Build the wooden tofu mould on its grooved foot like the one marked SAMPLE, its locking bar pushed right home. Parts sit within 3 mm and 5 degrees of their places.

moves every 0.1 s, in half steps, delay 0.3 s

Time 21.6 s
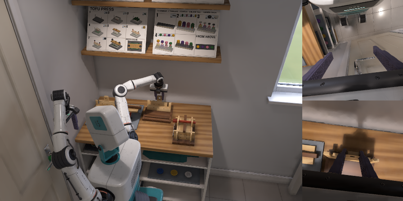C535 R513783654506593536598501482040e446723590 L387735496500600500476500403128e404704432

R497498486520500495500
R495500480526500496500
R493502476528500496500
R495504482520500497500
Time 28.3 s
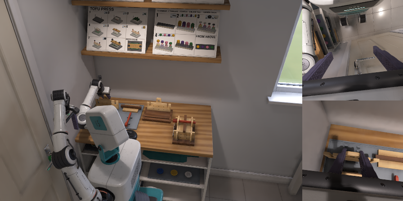C535 R409780659510582556599500483040e390750552 L387735496500600500476500403128e404704432

R618494467492500502500
R618496469492502502500
R618498467492502502500
R618498467492500502500e542448529
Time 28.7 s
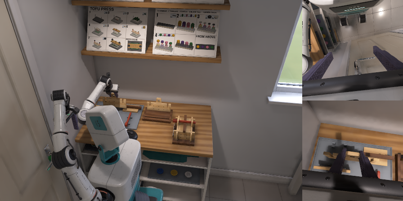C535 R427776654508585553599501484040e393744554 L387735496500600500476500403128e404704432

R620500467492500502500e550448533
R618500469492502502500e556452537
R618502469492502502500
R618502467492502500500
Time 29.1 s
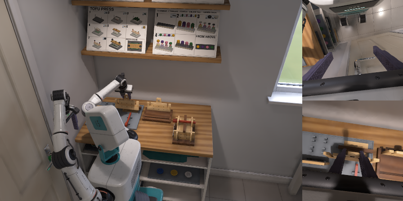C535 R456775646506588547599502484040e404730561 L387735496500600500476500403128e404704432

R618502467492500500500
R616502469492500502500
R614504471492502502500
R604508472494502500500
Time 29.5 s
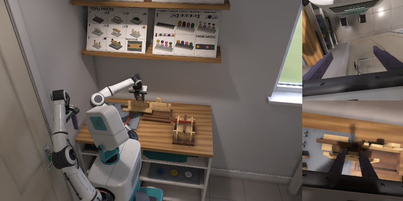C535 R482776639505591541598502483040e419721570 L387735496500600500476500403128e404704432

R573516478496502500500
R541520488
R516514497
hold
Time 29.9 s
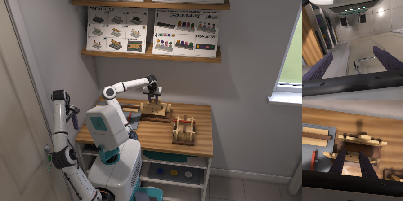C535 R505777632504593536598503482040e436715576 L388735496500600500476500403128e404704432

R498500500498500500500
hold
R500498500
R500500498
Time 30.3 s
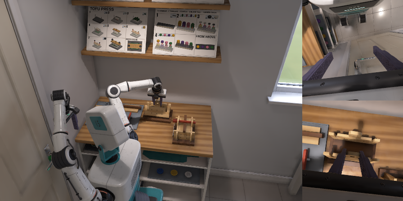C535 R509780631504593536598503482040e437715577 L387735496500600500476500403128e404704432

R498506494
R498512492
R500512494
R502510498
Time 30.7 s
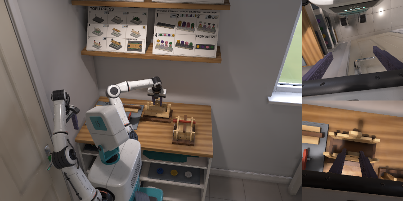C535 R509780631504594535598503482040e437715577 L387735496500600500476500403128e404704432

R504508500
R504506500500500498500
R500504500500500496500
R498502502500500496500
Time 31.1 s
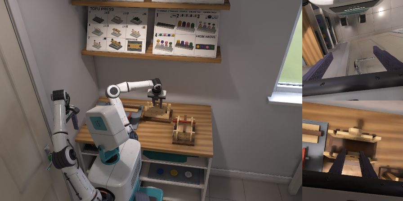C535 R509782630504594535598503482040e437715577 L387735496500600500476500403128e404704432

R498500500504500496500
R498498498508500496500
R498498492518500497500
R497500486524500495500
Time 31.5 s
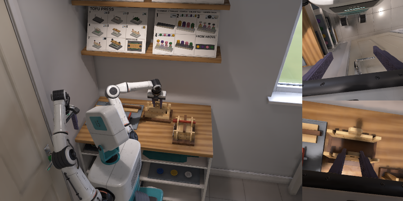C535 R509783630506593535598501482040e435716577 L387735496500600500476500403128e404704432

R495502480528500496500
R493504478526500496500
R497502486516500497500
hold
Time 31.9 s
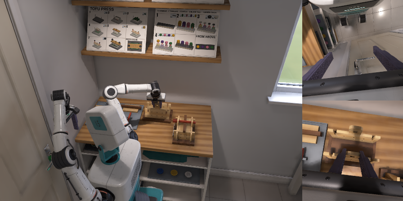C535 R508783627509587548598500482040e431713570 L387735496500600500476500403128e404704432

R500502500
hold
R498500498500500500524
hold
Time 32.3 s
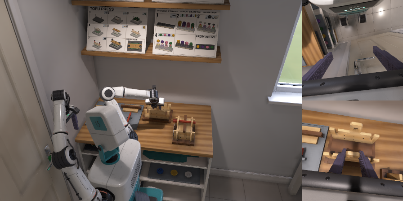C535 R508784625510582557598500482040e430711566 L387735496500600500476500403128e404704432

hold
R500502500
hold
R500500500
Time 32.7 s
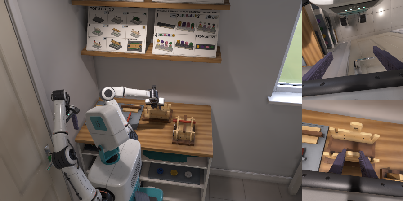C535 R507784625511581557598500482040e430711566 L388735496500600500476500403128e404704432

hold
hold
hold
R500472500
R496446502500498500500
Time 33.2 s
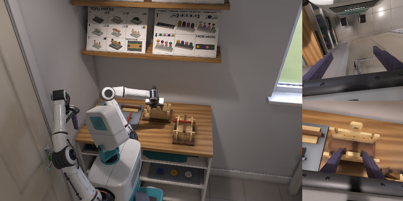C535 R507784625511582557598500482064e430711566 L387735496500600500476500403128e404704432

R474438506500488500500
R445446513500476500500
R409464519500462500500
R380484523500452500472
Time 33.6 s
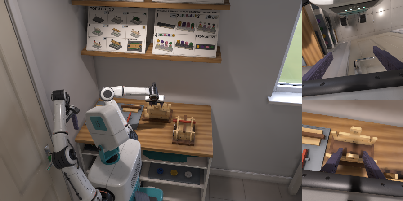C535 R505775625508582557599500486064e428711563 L387735496500600500476500403128e404704432

R368496526500446500500
R366498526500446502500
R366498524502446502500
R366500524502444502500
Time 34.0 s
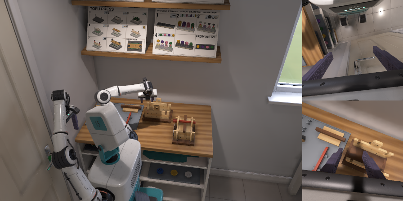C535 R485770629493582557599499513062e424710557 L387735496500600500476500403128e404704432

R366502522500444502500
R368502522500446502500
R370504522502446502500
R370508522502444502500
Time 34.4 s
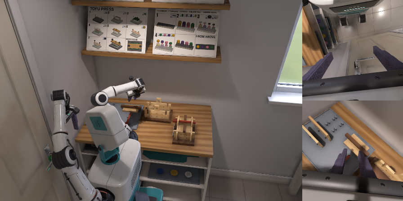C535 R452770635468582547583500556036e421710551 L387735496500600500476500403128e404704432

R371516520502444502500
R375526519502446502500
R385542517500448504500
R403556514500452504500
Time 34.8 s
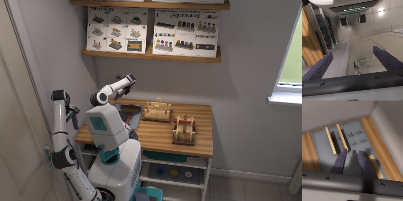C535 R424772640452582531553500585036e420712554 L388735496500600500476500403128e404704432

R439556508502464502500
R472548502502476502500
R492526502
R500510502
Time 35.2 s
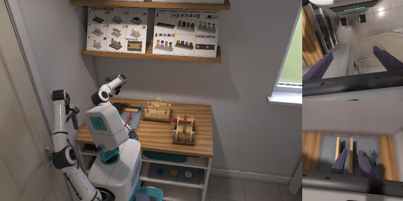C535 R404783643444582512521500598036e419717564 L387735496500600500476500403128e404704432

hold
R500500500500500500500
hold
R502504502
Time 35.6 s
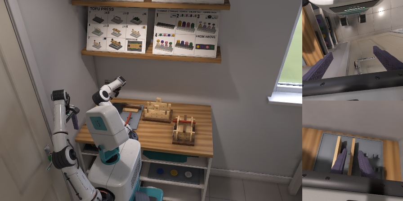C535 R403786643442581510517500599036e420718566 L387735496500600500476500403128e404704432

R502522502
R502540500
R502546500
R500540500
R500524500
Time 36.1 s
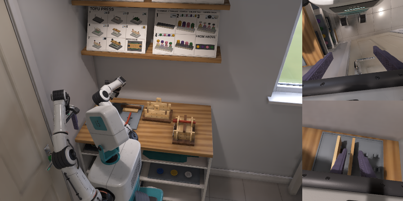C535 R403788643442581510516500599036e419718566 L388735496500600500476500403128e404704432

hold
hold
R500498500500500500464
hold
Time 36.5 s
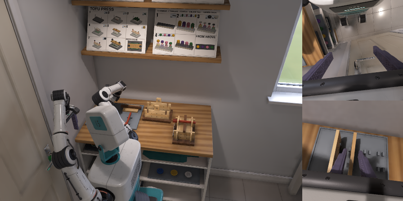C535 R403796643442581510517500599036e418720568 L387735496500600500476500403128e404704432

R500500500
hold
hold
hold
hold
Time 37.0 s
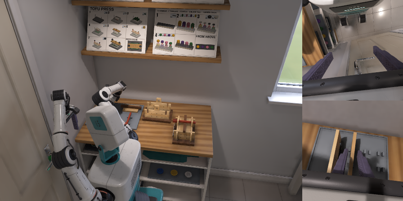C535 R403796643442581510517500599019e418720568 L387735496500600500476500403128e404704432

hold
R500480500
R502458500500502500500
R506432502500512500500
R514418503500522500500
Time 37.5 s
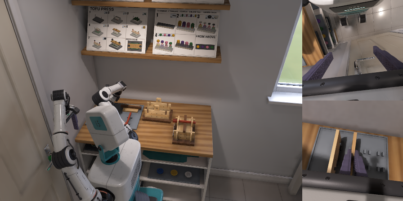C535 R403795643442581510517500599009e418720568 L387735496500600500476500403128e404704432

R534406500500530500500
R558406499500536500500
R582418497500538500500
R599434494500538500500
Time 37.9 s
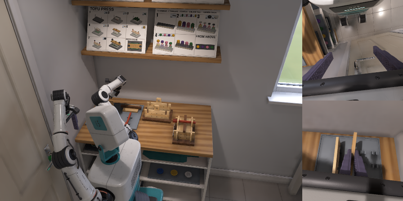C535 R406780643444581516528500596009e419717563 L387735496500600500476500403128e404704432

R609450494500538500500
R617462493500538500500
R621474493500540500500
R621484491500540498500e524484495
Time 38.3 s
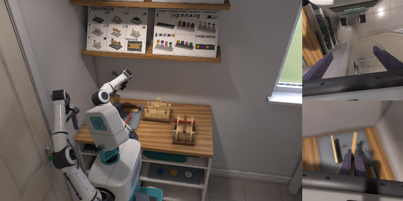C535 R425763642450581532554500584009e422711555 L387735496500600500476500403128e404704432

R623492491498538498500e526486502
R625494491498538498500
R625498491500538498500
R625500491500538500500
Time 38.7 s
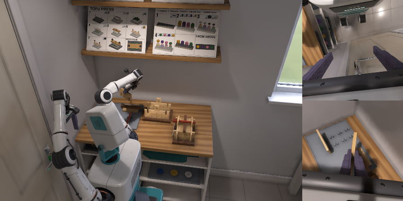C535 R454758640463581546578500562009e428707553 L387735496500600500476500403128e404704432

R625502489500540500500
R625502489500540498500
R625500489500538498500
R625500489500538498500
